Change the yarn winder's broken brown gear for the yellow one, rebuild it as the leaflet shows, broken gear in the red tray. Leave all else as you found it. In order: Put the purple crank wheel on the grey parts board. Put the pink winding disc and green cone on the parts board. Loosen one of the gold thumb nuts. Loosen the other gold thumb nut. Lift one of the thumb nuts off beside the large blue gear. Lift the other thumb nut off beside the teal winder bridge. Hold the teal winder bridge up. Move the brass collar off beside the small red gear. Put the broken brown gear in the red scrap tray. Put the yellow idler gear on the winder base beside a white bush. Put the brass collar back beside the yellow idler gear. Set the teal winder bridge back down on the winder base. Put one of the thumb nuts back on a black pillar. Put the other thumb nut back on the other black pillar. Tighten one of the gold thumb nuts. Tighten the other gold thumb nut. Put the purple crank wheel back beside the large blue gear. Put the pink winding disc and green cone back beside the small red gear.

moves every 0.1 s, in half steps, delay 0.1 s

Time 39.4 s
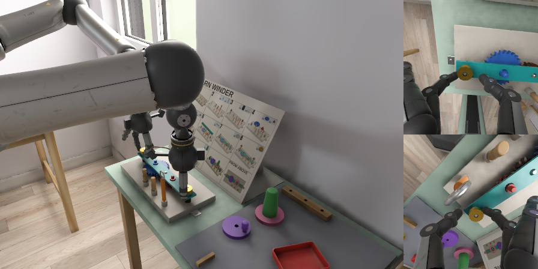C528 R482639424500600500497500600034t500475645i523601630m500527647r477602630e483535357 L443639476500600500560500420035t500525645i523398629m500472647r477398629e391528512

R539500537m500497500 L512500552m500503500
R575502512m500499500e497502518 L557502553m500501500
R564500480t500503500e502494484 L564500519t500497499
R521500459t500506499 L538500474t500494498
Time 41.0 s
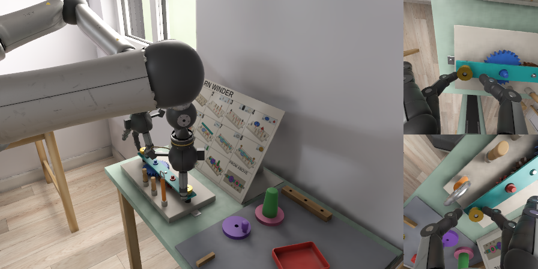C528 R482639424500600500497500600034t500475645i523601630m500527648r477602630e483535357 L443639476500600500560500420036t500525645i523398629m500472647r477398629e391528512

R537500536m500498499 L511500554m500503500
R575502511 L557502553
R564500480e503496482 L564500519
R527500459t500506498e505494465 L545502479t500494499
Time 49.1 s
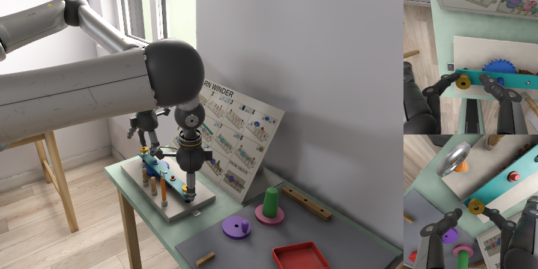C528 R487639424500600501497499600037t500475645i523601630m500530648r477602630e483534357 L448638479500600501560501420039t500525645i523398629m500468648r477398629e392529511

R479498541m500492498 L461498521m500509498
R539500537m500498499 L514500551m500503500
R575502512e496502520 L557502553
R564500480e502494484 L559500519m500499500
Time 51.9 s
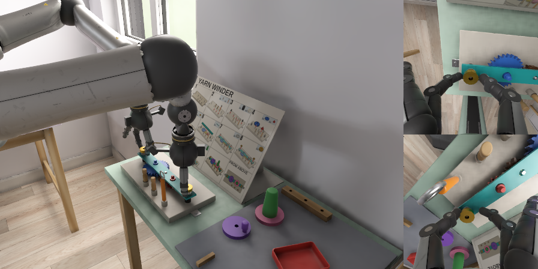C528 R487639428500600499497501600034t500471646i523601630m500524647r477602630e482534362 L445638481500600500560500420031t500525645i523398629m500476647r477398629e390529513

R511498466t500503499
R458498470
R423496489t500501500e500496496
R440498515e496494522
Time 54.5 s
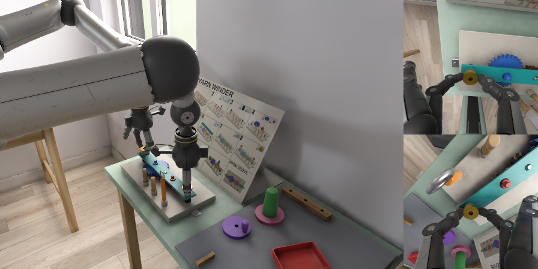C528 R486639427500600500496500600023t500479645i523596635m500520646r477598633e482534360 L445638481500600500560500420023t500521644i523402633m500480646r477402633e390529513

R498496499500482500500i500496503m500486495r500493505 L498494499500484500500t500492497i500507505r500507505
R498494499500474500500r500495504 L498492499500476500500i500507505m500514495r500507505
R496488499500468500500i500501499r500493504 L497484497500476500500i500507504r500507504
R496478499500466500500 L493470495500478500500i500507504r500507504
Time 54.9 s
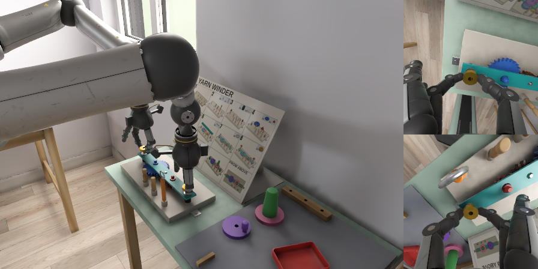C528 R486638427500600500480500598023t500479645i523589640m500520646r477591639e482533361 L445637481500600500571500430023t500520644i523410639m500480646r477410639e389530514

R514474508500474500500 L475472486500484500500i500507504r500507504
R545480527501484498500i500502499r500495502 L448488469500490500500i500507504r500507504e484490509
R557498536500492500500r500495503 L439508463i500507503r500507503
R546522529500496500500r500494503 L454528471500498500500
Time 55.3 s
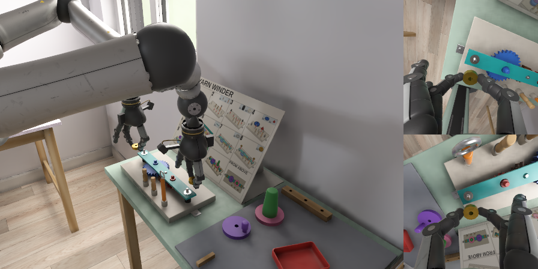C528 R493634430500600500464500593023t500479645i523586642m500520646r477583643e481530363 L438633476500600500578500438023t500520644i523418643m500480646r477418643e386527515

R528540517e496528537 L474542483
R512548507e499530525 L490548494
R502546501e500530515 L495546496
R497540497e501526509 L497538497
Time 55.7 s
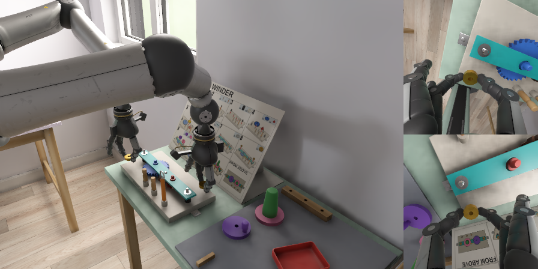C528 R498643434500600500463500593023t500479645i523588641m500520646r477579645e480535370 L433643473500600500579500438023t500520644i523422645m500480646r477422645e387532516

R496526499 L496524499
R498510499 L498508499
L498502499
hold
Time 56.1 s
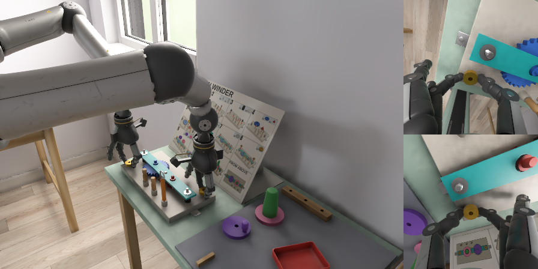C528 R498648434500600500463500593023t500479645i523588640m500520646r477579645e480539371 L433647473500600500578500438023t500520644i523422645m500480646r477422645e388536516

hold
Rt500505499m500493498 Lt500496499m500507498
R498502499t500499500m500499500 L500498500t500500501m500500501
R498500499m500501500 Lt500501500m500499500
R499498497t500499500 L498496499
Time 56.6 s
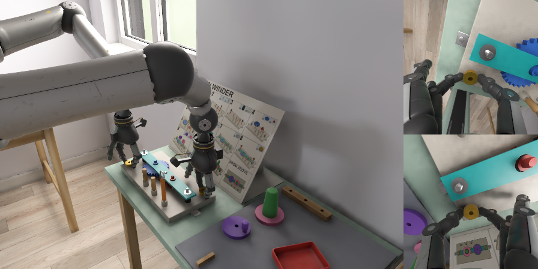C528 R498648434500600500463501593025t500478645i523588640m500521646r477579645e480539372 L433647473500600500578500438025t500522645i523422645m500479647r477422645e388536516

R499496497t500499500 L498494499t500501499m500499499
R499492497t500498500m500501500 L499490497t500501500i500498499m500499500r500498499
R499486497t500494500m500504500r500502499 L499486497t500506500i500497499m500495500r500497499
R499482497t500491500i500507495m500509500r500512493 L498482499t500508500i500487493m500492500r500487493
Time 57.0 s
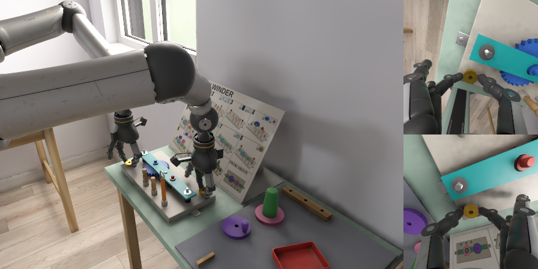C528 R498647434500600500463500593028t500477645i523588640m500522646r477579645e480538371 L433646473500600500578500438027t500523644i523421644m500477646r477421644e388535516

R496470499i500509493m500507500r500516491 L498468499t500508500i500483490r500483490
R497454497i500507495r500516490 L501452498i500484490m500496500r500484490
R501434487r500512491 L511438494i500488491r500488491
R506424474i500504497r500509493 L522434487i500493494r500493494
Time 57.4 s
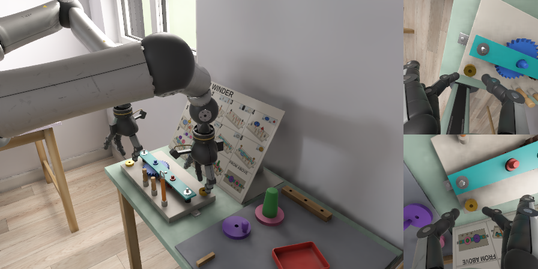C528 R498639434500600500463500593043t500469645i523594636m500530647r477595636e480535369 L434638473500600500579500438042t500530644i523404634m500470646r477404634e386531517

R512436453i500504496e501460460 L530450484i500495496r500495496
R516458438i500504496e504470448 L529472486
R513478445i500504497r500501499e502482456 L517490490
R511486461i500506494e501490470
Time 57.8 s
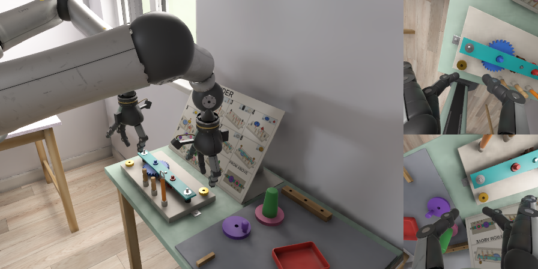C528 R501627423500600500463500593044t500468645i523596635m500530647r477602630e481526359 L440629470500600500578500438043t500531644i523397629m500470646r477397629e388526513

R503492482e502500490
Ri500504496
Ri500502498r500502498
hold
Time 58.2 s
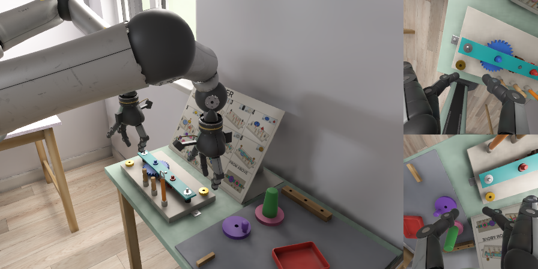C528 R502626420500600500463500593044t500468645i523598633m500530647r477601631e481525354 L440629470500600500578500438043t500531644i523397629m500470646r477397629e389525513

Ri500502498 Lt500501501
Lt500507503i500504503m500493502r500504503
L498498499t500521505i500513510m500480504r500513510
Lt500535502i500522514m500465502r500522514
Lt500533499i500523513m500465498r500523513
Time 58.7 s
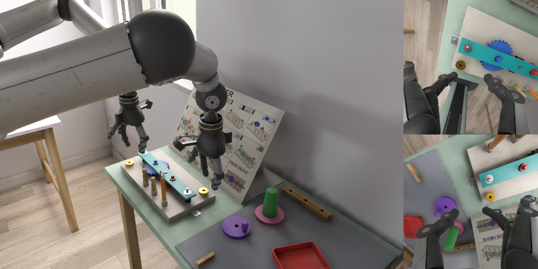C528 R502626420500600500463500593044t500468645i523595635m500530647r477601631e481525354 L440629470500600500578500438058t500538647i523402633m500463649r477402633e389525513

Ri500505496 Lt500527496i500517509m500475497r500517509
Li500509504m500487497r500509504
hold
Ri500504496
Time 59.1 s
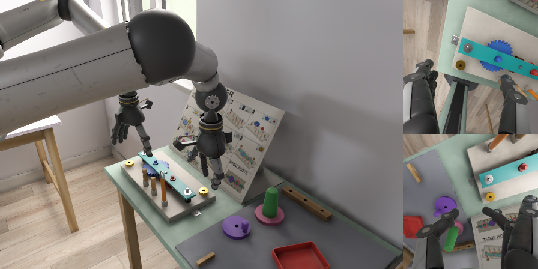C528 R502626420500600500463500593044t500468645i523598633m500530647r477601631e481525354 L440629470500600500578500438126t500572647i523425646m500427647r477425646e389525513

Ri500503497
Rt500494502i500503497m500506502
Rt500479504m500520503
Rt500465503m500535502
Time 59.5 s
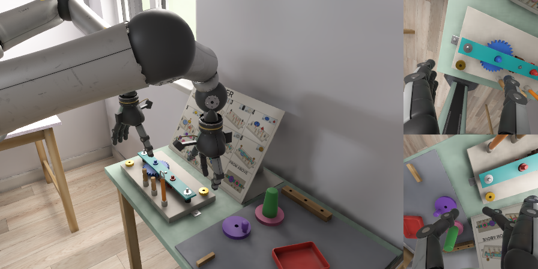C528 R502626420500600500463500593046t500467645i523599632m500531647r477601631e481525354 L440629470500600500578500438126t500575645i523426647m500426647r477426647e389525513

Rt500466499m500536498
Rt500473496m500525496
Rt500484496
hold
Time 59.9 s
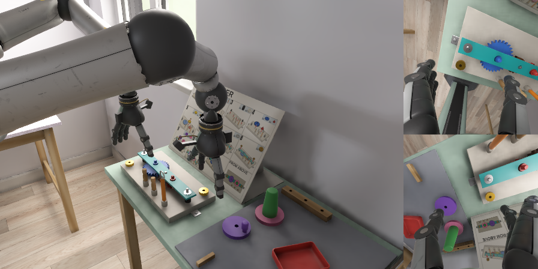C528 R502626420500600500463500593118t500433647i523599632m500569648r477601631e481525354 L440629470500600500578500438126t500576645i523426647m500426647r477426647e389525513

hold
R498498499500508500500t500500499m500498500r500502498 L504498495500492500500t500498500i500502500m500502500r500502500
R496498499500516500500t500505499m500494500 L509498493500482500500t500495500i500505500m500505500r500505500
R496500499500524500500t500508499m500491500 L515498489500476500500t500492500i500508500m500508500r500508500
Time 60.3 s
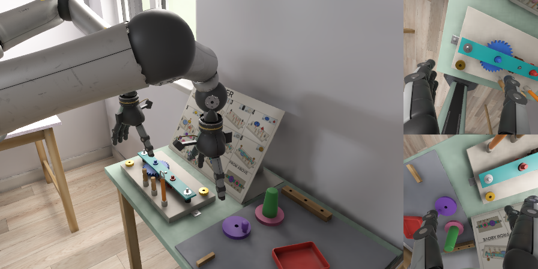C528 R502626420500600500465500594126t500425645i523599632m500573646r477601631e481525354 L440629470500600500580500440126t500575645i523427647m500426647r477427647e389526513

R496500499500532500500t500509500m500490500 L521498485502468501500t500490500i500510500m500510500r500510500
R496498499500536500500t500510500m500490500 L522498483501464503500t500490500i500510500m500510500r500510500
R494498498500538500500t500509500m500490500 L522500483499464502500t500492499i500510499m500510499r500510499e526506478
R494498500500538500500t500507500m500489500 L524498484500464500500t500493499i500510499m500510499r500510499
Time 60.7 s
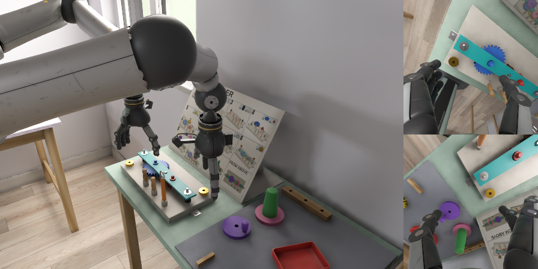C528 R502626420500600500487500599107t500435645i523599632m500561647r477600631e482527354 L445629467499600500592501460109t500564646i523438647m500438647r477438647e394527510

R496498500500536500500t500506500m500489500 L524496484500464500500t500494500i500511500m500510500r500511500
R496498499500536500500t500506500m500489499e500504504 L522498483499464502500t500494499i500511500m500511500r500511500
R496498500500538500500t500507500m500489494 L522500483499462502500t500493499i500512500m500511500r500512500
R494498500500536500500t500508499m500488489 L522498483502464501500t500491500i500512500m500512500r500512500
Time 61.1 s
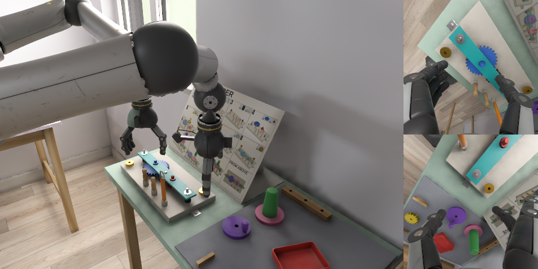C528 R501626420500600500516500599086t500443645i523599632m500548646r477600631e482528353 L451629463498600499599502487089t500557645i523451647m500451647r477451647e398529506

R494498498500536500500t500509499m500489486 L524498484502464501500t500491500i500512500m500512500r500511500
R496498499500538500500t500509497m500490490 L524498484499462502500t500490500i500511500m500511500r500511500e522494472
R496498500500538500500t500509494m500490494 L524498484499464502500t500490500i500505500m500505500r500505500e520488471
R494498500500534500500t500509491m500490498 L522496483500464500500t500490500i500504500m500504500r500504500e521502474
